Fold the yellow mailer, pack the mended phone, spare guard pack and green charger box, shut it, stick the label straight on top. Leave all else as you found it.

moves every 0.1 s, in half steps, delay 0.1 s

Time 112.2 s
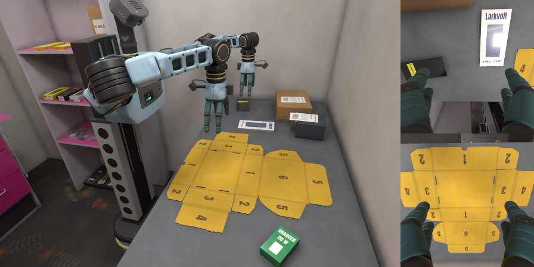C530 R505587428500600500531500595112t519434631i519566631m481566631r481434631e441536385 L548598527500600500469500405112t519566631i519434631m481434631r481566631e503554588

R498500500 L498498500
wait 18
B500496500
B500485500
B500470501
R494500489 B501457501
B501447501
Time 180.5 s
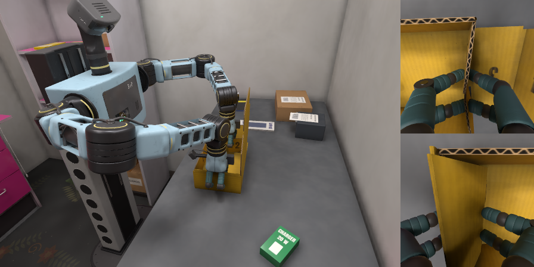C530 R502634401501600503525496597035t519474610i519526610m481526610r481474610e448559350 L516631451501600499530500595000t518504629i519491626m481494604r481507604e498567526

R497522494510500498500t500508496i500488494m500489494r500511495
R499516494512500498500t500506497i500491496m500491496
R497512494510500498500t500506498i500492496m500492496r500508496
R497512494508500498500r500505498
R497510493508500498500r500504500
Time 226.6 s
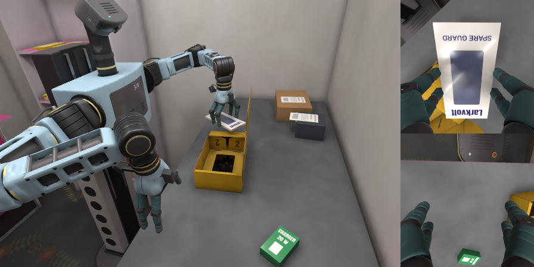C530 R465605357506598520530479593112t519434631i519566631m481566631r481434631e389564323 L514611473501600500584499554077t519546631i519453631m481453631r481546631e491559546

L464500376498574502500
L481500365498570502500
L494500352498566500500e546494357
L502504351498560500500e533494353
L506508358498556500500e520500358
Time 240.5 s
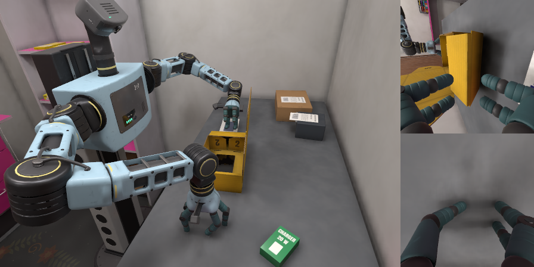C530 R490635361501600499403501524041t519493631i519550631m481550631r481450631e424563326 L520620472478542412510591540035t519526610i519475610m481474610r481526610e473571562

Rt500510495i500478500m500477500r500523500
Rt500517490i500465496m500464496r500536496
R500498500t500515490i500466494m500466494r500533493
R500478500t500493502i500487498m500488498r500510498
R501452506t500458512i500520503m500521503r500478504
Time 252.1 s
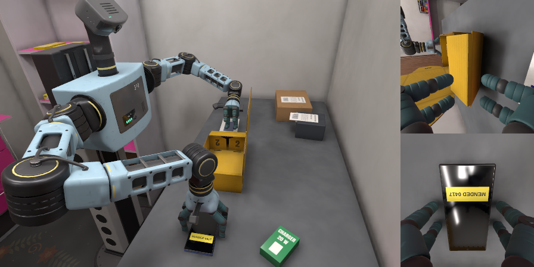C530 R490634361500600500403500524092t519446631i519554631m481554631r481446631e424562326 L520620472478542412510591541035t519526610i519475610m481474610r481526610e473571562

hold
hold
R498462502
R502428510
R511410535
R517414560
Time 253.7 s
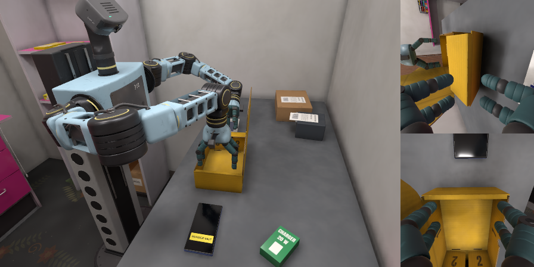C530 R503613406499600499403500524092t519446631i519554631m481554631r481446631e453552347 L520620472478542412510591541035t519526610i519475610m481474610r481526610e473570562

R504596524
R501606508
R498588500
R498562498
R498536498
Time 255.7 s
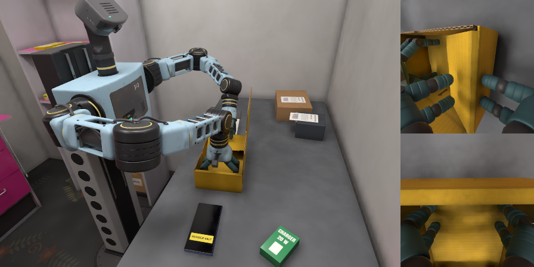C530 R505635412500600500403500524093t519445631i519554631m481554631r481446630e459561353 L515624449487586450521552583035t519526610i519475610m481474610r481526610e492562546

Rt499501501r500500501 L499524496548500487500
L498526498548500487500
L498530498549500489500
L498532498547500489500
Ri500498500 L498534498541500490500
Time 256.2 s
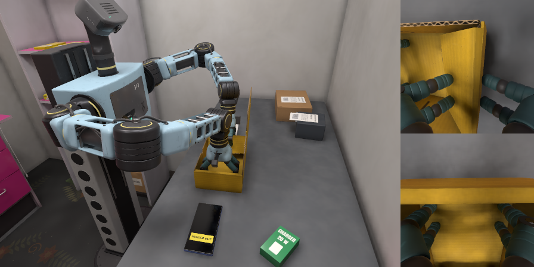C530 R505635411500600500403500524093t518445631i519554631m481554631r481446631e459561353 L515630450496598482524518595035t519526610i519475610m481474610r481526610e500555531

Rm500499501 L498532498531500492500e521486437
L498522500t500501501
L498512500510500498500
Rt500502500
hold
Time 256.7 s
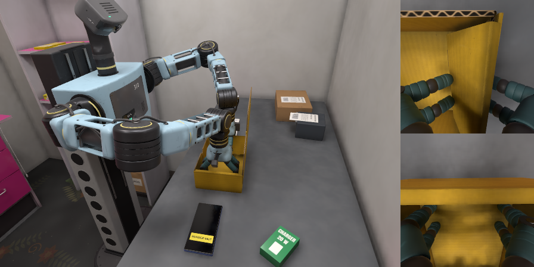C530 R505635411500600500403500524092t518445631i519554631m481554631r481446631e459561353 L515634450499600497525503597036t519526611i519474610m481474610r481526610e503553523

Lt500499500
Lt500499499
Ri500499501 L500506500496500501500t500497498m500504499
L501516504494500501500t500501500
L501522508490500502500t500501501m500501500
L502518510490500502500t500498499i500504498m500502499r500495498
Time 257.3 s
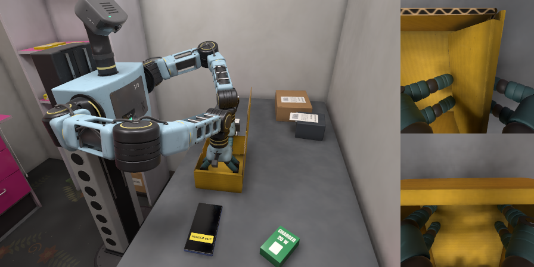C530 R505635411500600500403500524092t518446631i519554631m481554631r481446631e459561353 L515636450499600495524505597035t519526610i519474610m481477609r481526610e502555524

L501512508490500502500t500494497i500509496m500506497r500491496
L501506508492500501500t500492495i500511494m500509495r500489494
L501504508492500501500t500494497i500508496r500492496
Rr500499500 L501502508494500503500t500494498i500508497m500508496r500492497
Rm500498500 L499500506t500494498i500507498m500506498r500494498
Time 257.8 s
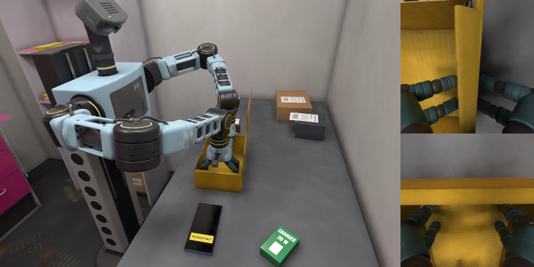C530 R505635411500600500403500524092t518446631i519554631m481554631r481446631e459561353 L516638452498599488524512596019t519519607i519484605m481484606r481516605e501557529

L499500506500500500500t500495498i500506498m500506498r500495498
L499504504504500497500t500495499i500506499m500505499r500495499
L500508502509500496500t500496499m500505499r500495499
Ri500499500 L500512502512500498500t500496499i500505499m500505499r500495499
L500516502512500498500i500505499r500495499
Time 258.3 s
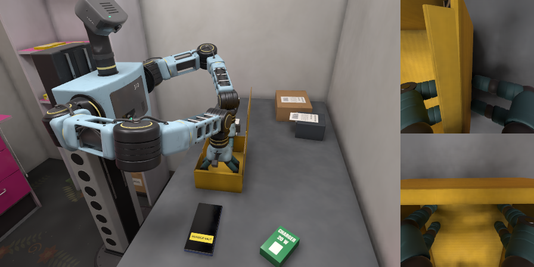C530 R505635411500600500403500524091t518446631i519554631m481554631r481446631e459561353 L516639453498600490524510597006t519512606i519490605m481490605r481511605e501557528

Rt501501500m500499500 L498522502512500498500
L498526502514500497500
L498528502516500497500
L498528502518500497500
Rt500500501m500501500r500501500 L498528502520500496500
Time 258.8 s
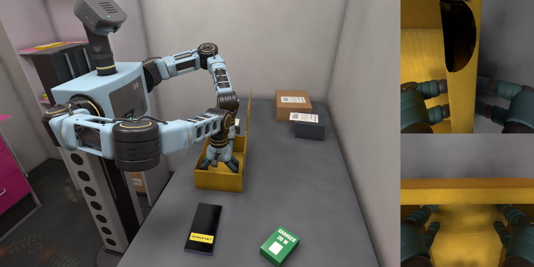C530 R504635412500600500403500524091t519446631i519553631m481553631r481445631e459561353 L516640454501600499524501597004t519511605i519490605m481490604r481510604e503556523

L498526502522500496500
Ri500501500 L498526502522500496500
Rt499500500 L498526502524502496500
L498526502520500496500
Rm500502500
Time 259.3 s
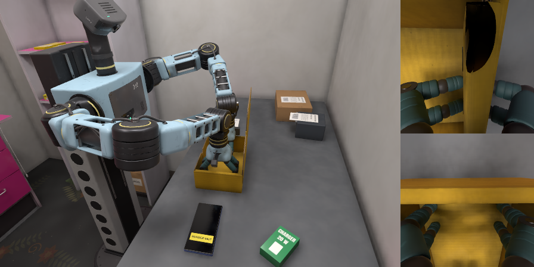C530 R504635412500600500403500524091t519446632i519553631m481553631r481446631e459561353 L516640454503600509524491597004t519511606i519490605m481490604r481510604e504555518

Ri500502500 L498526502510500500500
hold
Li500503500
hold
Ri500502500
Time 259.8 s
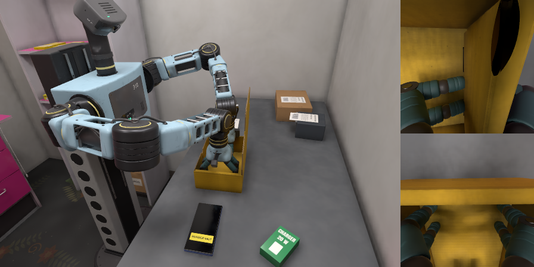C530 R504635411500600500403500524091t518446631i519554631m481554631r481446631e459561353 L516640454504599514523486596004t519512606i519492603m481491603r481511605e505555516

hold
Li500502501r500496499
Lt500499500i500500501m500500501r500499500
Rt500500499 L498520502502502502500t500501500i500499500m500499500r500501500
Lt500503500i500497501m500497501r500503500
Lt500505500i500495501m500495501r500504500
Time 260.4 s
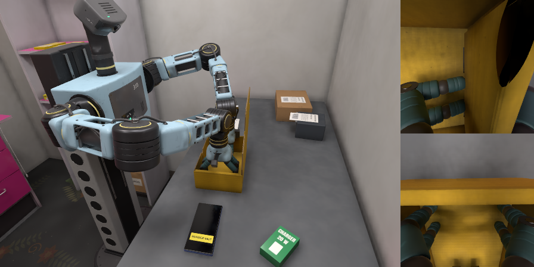C530 R504635411500600500403500524091t518447631i519554631m481554631r481446631e459561353 L516641454504599515524485596006t519513606i519491603m481491603r481513606e505555515

Rt500499500m500501500 L499512504500500500500t500512503i500485505m500485505r500512503
Li500481508m500481508r500514505
Li500478508m500478508r500509503
L498512502i500477509m500478509r500503502
L498510500t500501501i500476509m500477509e500498498
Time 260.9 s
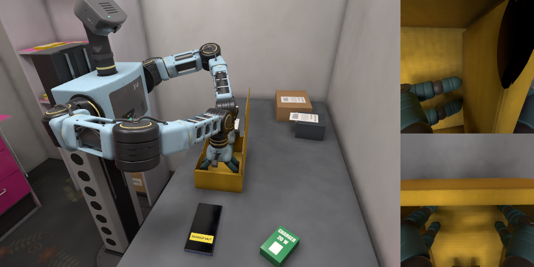C530 R504635411500600500403500524092t518446631i519554631m481554631r481446631e459561353 L516641454505599516524484596025t519525609i519484603m481484603r481525609e505555515

L498508500i500477509m500478509
L498502500i500477509m500478509
Rt500500501 L498500500i500477509m500478509
L498498500i500478507m500478507
L498498498i500479506m500479506
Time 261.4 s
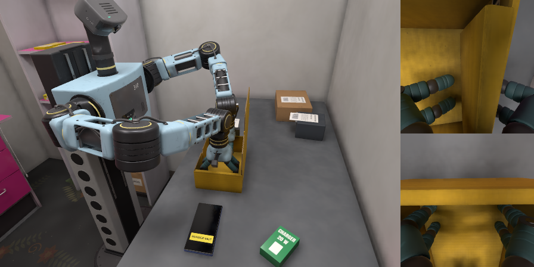C530 R504635411500600500403500524092t518446631i519554631m481554631r481446631e459561353 L516639455504599514524485596034t519526610i519475609m481475609r481525610e504554516

L498500498m500481504
Rm500500501 Lm500483503
Rm500500501 Li500484501m500485501
Rm500499500 Lm500486500
Li500487500m500487500
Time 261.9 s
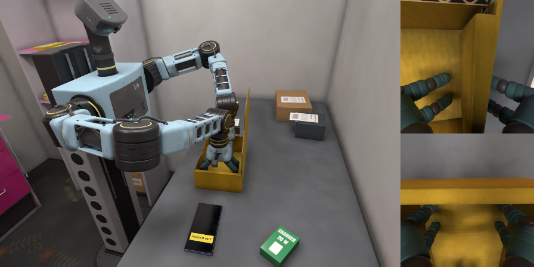C530 R505635411500600500403500524093t518446631i519555631m481555631r481446631e459561353 L516637455504599514524485596039t519526610i519470614m481470614r481525610e504553516

Ri500498500m500499500r500502500 Lm500488499
Rt500505500i500491501m500492501r500509501 L498492498i500488499m500489499
Rt500510501i500484502m500485502r500516502 L498466498i500489499m500490499
Rt500511501i500483502m500484502 L500436498498500500500i500492498m500494498
Rt500506501i500489501m500489501r500509501 L500414502488500502500i500501497m500501497
Rt500501500i500496500m500496500r500503500 L502412510481500506500i500503497m500503497e478472557
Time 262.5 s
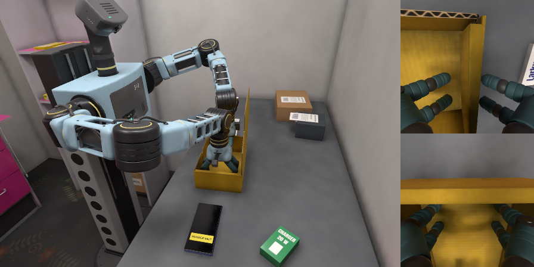C530 R504634411500600500403500524078t518453632i519547632m481547632r481453632e459561353 L516629454504599512524487596038t519526610i519471613m481472613r481525610e503550519

Rt500497500i500499500m500500499r500499500 L504426520479500506500i500503497
Rt500497500i500502500m500502500r500498500 L507454525483500505500m500501498
Rt500496500i500503500m500503500r500497500 L505486528489500504500m500501499
Rt500496499i500504500m500504500r500496500 L506506521
Rm500504500 L502516512
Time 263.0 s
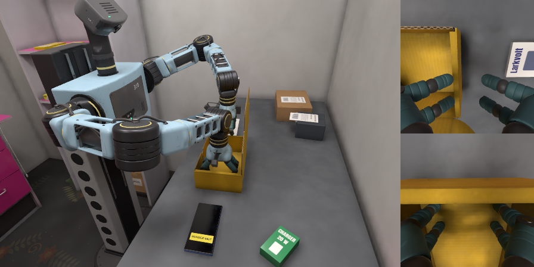C530 R505634411500600500403500524082t518450632i519548632m481547632r481454632e459561353 L517620459500600501524499597035t519526610i519474610m481474610r481525610e498548531

Ri500504500m500504500r500495500 L501516504498500500500
Rt500497500i500507499m500506499r500492499 L498514500
Ri500508499r500490499 L500510500500500500500
Ri500509499r500490499 Li500499501
Ri500510499r500492499
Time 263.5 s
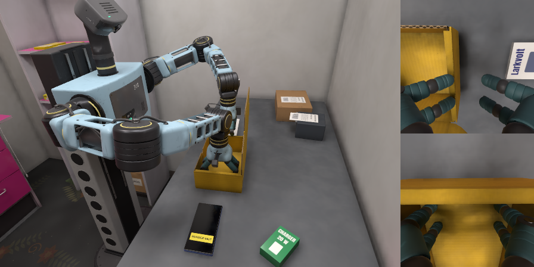C530 R504634411500600500403500524089t518446631i519551631m481553631r481448631e459561353 L517621459500600499524501597034t519526610i519476609m481475609r481525610e498549532

Ri500508499r500493499 Li500498502m500498502
Ri500507499r500496499
hold
Ri500501500r500501500 Li500497503
Ri500499501m500500501r500504501 Lm500497503
Ri500496501 L498510502
Rt500501500 L498512500i500497503
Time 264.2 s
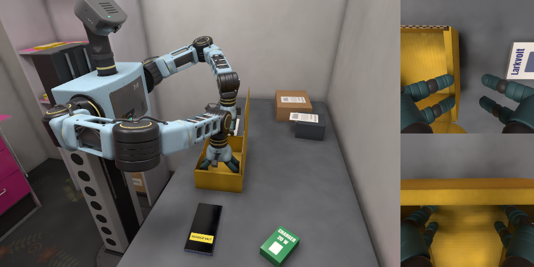C530 R504635411500600500403500524096t518446631i519558631m481554631r481443631e459561353 L517621459500600499524501597034t519526610i519475609m481475609r481525610e498549532

Ri500495500 L500516500
Rr500502500 L500518500m500497503
Ri500496500r500503500 L500520500i500496504
L500522500m500496504
Rm500501500 Li500495505
Rr500502500 L500522502m500495505
Li500494506m500494505
Li500493506
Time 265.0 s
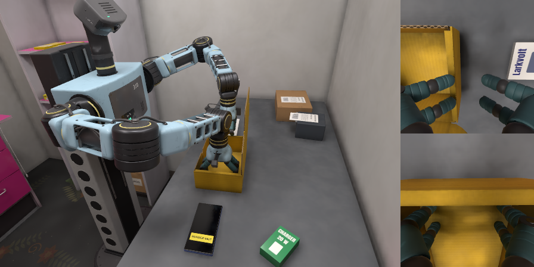C530 R504635411500600500403500524091t518445631i519553631m481554631r481446631e459561353 L517622459500600498524502597033t519526610i519476608m481476608r481525610e498550532

Rt501502500 Lm500493506
Ri500500501 Li500492507
hold
R498504498t500499501i500503501m500504500r500498501 L500516502t500511509i500477515m500478515r500512510
R498498498 L499508504t500519519i500466524m500466524r500520521
R500482498t500498500i500504500m500504500r500497500 L498496502t500526519i500464522m500464522r500524519
R502456498m500501500 L498494498i500468516m500468516
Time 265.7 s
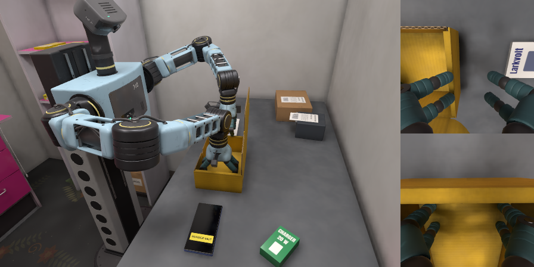C530 R504634412500600500403500524095t519445631i519555632m481557631r481444631e459561353 L517618460500600496524504597057t519545627i519471625m481460629r481543627e497549534

R503506495m500499500r500499500 L503508495502500500500t500500499i500481502m500497496r500496494
Lt500488491i500479497m500512491r500491492
Ri500500499 Lt500488492i500499492m500513491
R494504503500500500500 Lt500494495i500506493m500508493
Rt499500500 L494496503i500508495
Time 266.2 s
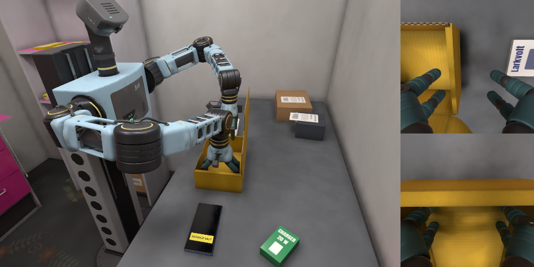C530 R505634411500600500403500524096t519444631i519556631m481556631r481443631e459561352 L518619459500600497525503597069t519540623i519454626m481458625r481540623e497550533

R498494500r500501500 L498490500t500506507i500496506m500493508r500509509
R500478498 L498472500t500507509m500491509
R498460498 L498460498500508500500t500507507m500492507
R498448500 L496462499500528498500t500504503m500497502
R496446501 L494472501502550498500
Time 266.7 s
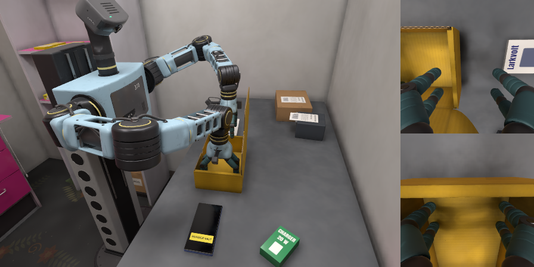C530 R505630411500600500403500524096t518444631i519556631m481556631r481444631e459560352 L518614459500600497527503596079t519547631i519452631m481451631r481548631e497548534

R498446500 L494482501502566500500e500494498
R500446498 L494486501502572500500
R500446498 L492490501502576500500
R498446498 L488490502502576498500
R495454495 L488492502502576498500
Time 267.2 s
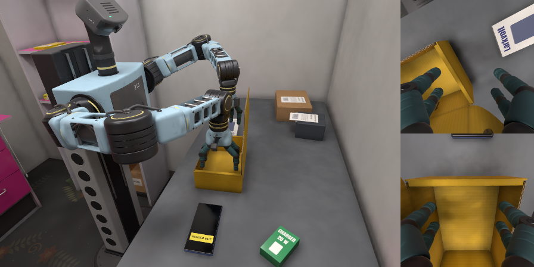C530 R505617411500600500403500524096t518444631i519556631m481556631r481444631e457554352 L517610460500600498573502568081t519549631i519452631m481451631r481549631e496548534

R493464487 L488494502502576498500e500500500
R491478475 L488496502502576498500e500500500
R490490467 L490496502502578498500
R489498463 L490496502502578500500
R490504467 L490496502504576499500
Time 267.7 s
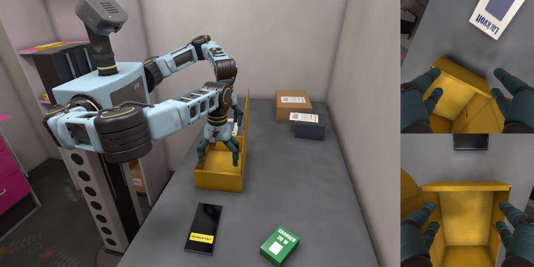C530 R503613406500600500403500524096t518444631i519556631m481556631r481444631e454552348 L515609460500600499598500517081t519549631i519452631m481451631r481549631e496548535

R494510479 L491496504504576497500e501500496
R496512489 L492498501502566498500
R497510496 L494498501500544500500
hold
L498498500500506500500
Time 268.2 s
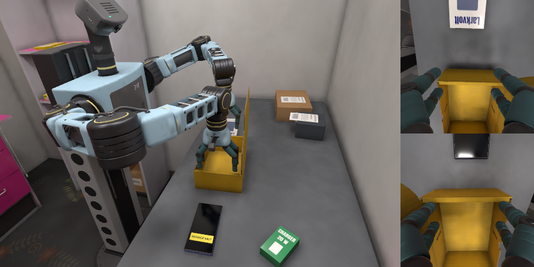C530 R503615403499600500403499524096t518444631i519556631m481556631r481444631e453553346 L514609461501600500597499477081t519549631i519452631m481451631r481549631e496549535

hold
hold
R497502496
R497506496
R497512496
R498514498
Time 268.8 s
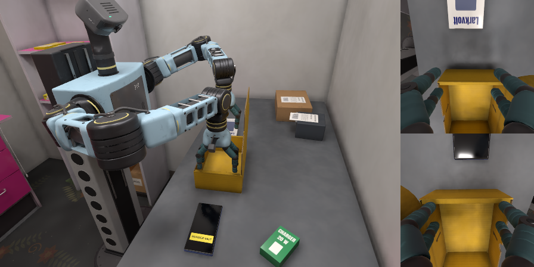C530 R503615403499600500403499524096t518444631i519556631m481556631r481444631e453553346 L514609461501600500597499476081t519549631i519452631m481451631r481549631e496549535

R498514498
R498514500
R498518500
R498520502t501500501i500500501
R498522500t501501501
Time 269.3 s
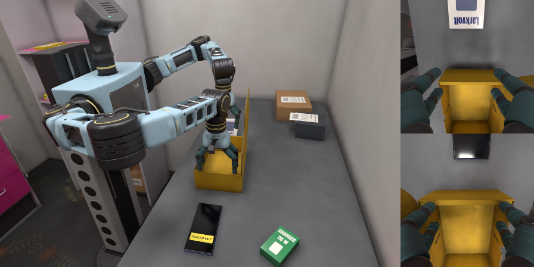C530 R502616403500600499403500524097t518443631i519556630m481556631r481444631e453554346 L514609461501600500597499476081t519549631i519452631m481451631r481549631e496549535

R500522500
R500522500i500500501
hold
R498522500 L500500498
hold
hold
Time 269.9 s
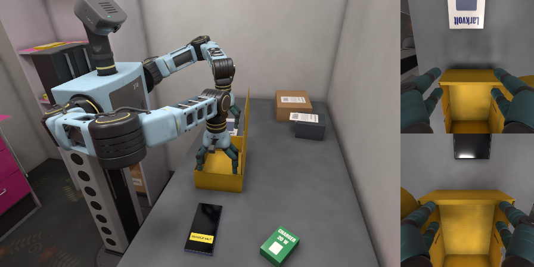C530 R503617403500600498403500523097t519444631i519557631m481556631r481444631e453554347 L513609461501600500597499476081t519549631i519452631m481451631r481549631e496549535

R498524500i500499502
R498526500
R498528500
R498530500i500498501
R498532500t499501500
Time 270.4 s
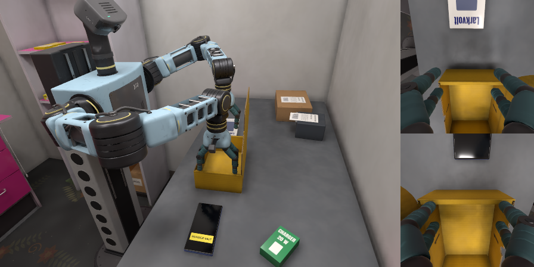C530 R503617404499600498403500523097t519444631i519557631m481556631r481444631e454554347 L513609461501600500597499476081t519549631i519452631m481451631r481549631e496549535

R498532502
hold
Rt499501501
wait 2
R498514500
R497496496
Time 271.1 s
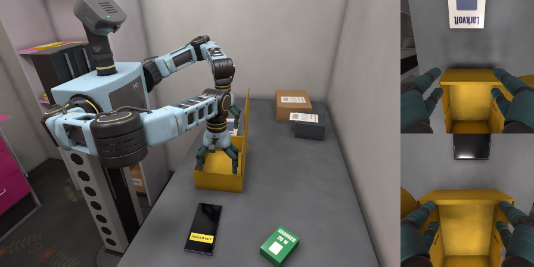C530 R503617404499600497403500523097t519443631i519556631m481556631r481444631e454554347 L513609461501600500597499476081t519549631i519452631m481451631r481549631e497549535

R493476485
R488462470t499502501i500498501e468484469
R474466438t500501500i500499500e448484453
R460484408t500499500i500501499
R454502387
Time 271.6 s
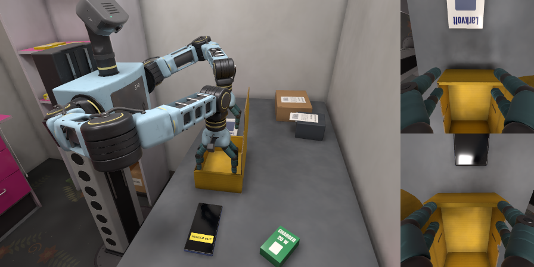C530 R501612399500600500403500524094t518445632i519555632m481556631r481444631e449552343 L514609461501600500597499476081t519549631i519452631m481451631r481549631e496549535

R455514380
R460532385
R463550391
R467568398
R470574408
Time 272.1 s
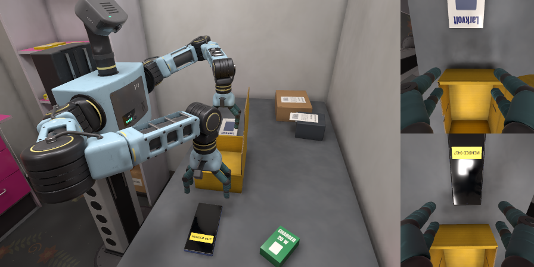C530 R492618373500600501403500524096t518444631i519556631m481556631r481444631e428557328 L514609461501600500597499476081t519549631i519452631m481451631r481549631e496549535

R480556437
R490530467
hold
hold
hold
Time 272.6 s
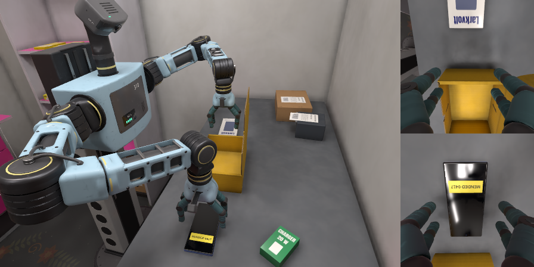C530 R489627362499600500403499524096t518444631i519556631m481556631r481444631e423561326 L514609461501600500597499476081t519549631i519452631m481451631r481549631e496549535

hold
hold
hold
R501500504
hold
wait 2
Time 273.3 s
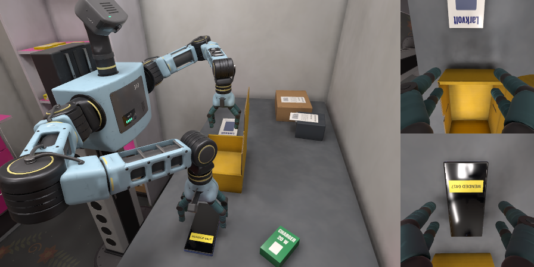C530 R489627362499600500403499524096t518444631i519556631m481556631r481444631e423561326 L514609461501600500597499476081t519549631i519452631m481451631r481549631e496549535

R498498500
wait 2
Lt500501500i500499500m500499500r500501500
Lt500505501i500495501m500495501r500505501
Lt500511501i500488501m500489501r500511501
Lt500514500i500485500m500485500r500515500
Lt500512499i500487499m500488499r500513499
hold
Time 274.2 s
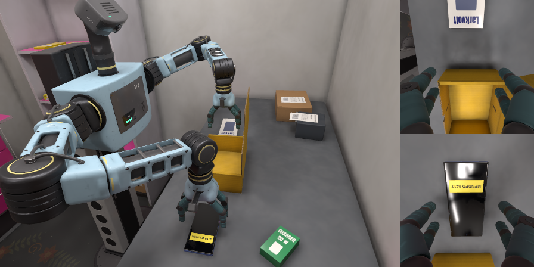C530 R489627362499600500403499524096t518444631i519556631m481556631r481444631e423561326 L514609461501600500597499476102t519559632i519441632m481441632r481558632e496549535

hold
Li500499500
Lm500499500
R498506500 L503502526t500495500i500505500m500505500r500495500
R500520498 L513508571
R501532496500502500500 L523514610t500495500
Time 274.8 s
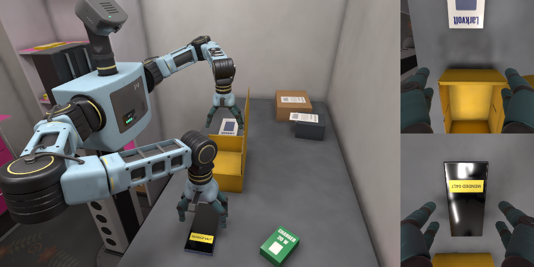C530 R489627362499600500403499524096t518444631i519556631m481556631r481444631e423561326 L514609463501600500597499476111t519563631i519436631m481437631r481564631e495550539

R500536498e509506502 L527518633t500497501i500505502m500505502r500495502
R500534500 L528528635t500487503i500520504m500520504r500480504
R498528500500500498500 L526544627502498500500t500495501i500507502m500507502r500493502
R498524500 L525562619t500490502i500516502m500516502r500484502
R498518500 L525578611t500507498i500491497m500489497r500510497
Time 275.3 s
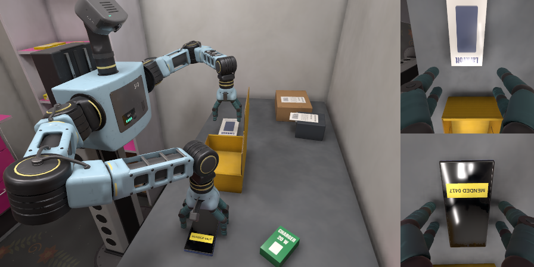C530 R490634362499600500403499525096t518444631i519556631m481556631r481444631e424562326 L519614487501600499597499476087t519553633i519449634m481450634r481551634e483557555

R498512500 L519572590i500490497
R498508500 L512546555
Lm500494498
L501506504r500502499
Rt501501499
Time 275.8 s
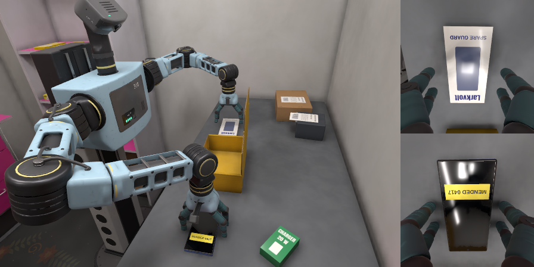C530 R490635362500600500403500525096t518444631i519556631m481557631r481444631e424563326 L523626503501600500597499477102t519559631i519441632m481441632r481559632e474563562

Rm500499500
hold
hold
Rt500507500i500494500m500494500r500505500
hold
Rt499507500m500494500
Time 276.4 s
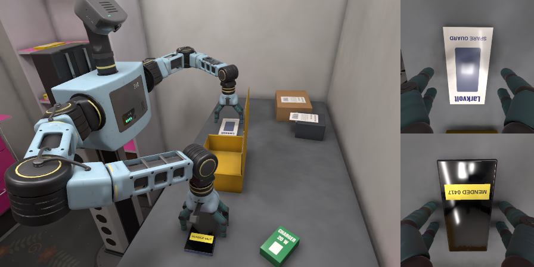C530 R490635362500600500403500525091t519448630i519555630m481555630r481445631e425563326 L523626503501600500597499477103t519560631i519441631m481440631r481560631e474563562

Rt499507501i500493501m500493501r500506501
Rt500508501i500493501m500493501r500506501
Ri500493501m500493501r500506501
Ri500493501m500493501
Rt500506500r500505500
Ri500494500m500493500r500505500
Rt500506500i500499500m500498500r500501500
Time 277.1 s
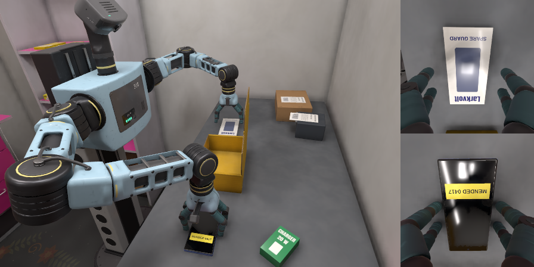C530 R490635362500600500403500525079t519455630i519550631m481550630r481450631e425563326 L523626503501600500597499477103t519560631i519441631m481440631r481560631e474563562

Rt500506500r500499500
Rt500506501
Rt500502501i500497501m500497501r500502501
Rt500510500i500483501m500483501r500516501
Rt500519498i500469498m500469498r500530498
Rt500525496i500461494m500461494r500538494
Ri500464494m500465494r500531495
